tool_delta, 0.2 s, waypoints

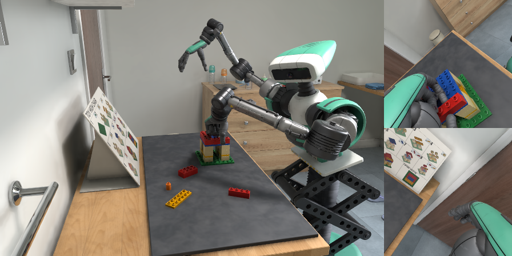R 7 203 1454, 0 100 1, -98 0 -18, 96, tips 15 -12 123, 21 106 124, 4 106 125, -13 107 122, -28 104 102. L 103 425 1059, 0 100 -2, 10 -2 -99, 11, tips 19 -29 107, 18 -64 107, 7 -45 63, -10 -43 56, -22 -42 51. Base. Camera 513, 0 32 95, 100 1 0

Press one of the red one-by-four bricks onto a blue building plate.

R500500500t500500500 L500501486500500499499t500499500i499500500m500500501r500500501l500500501 B500500500
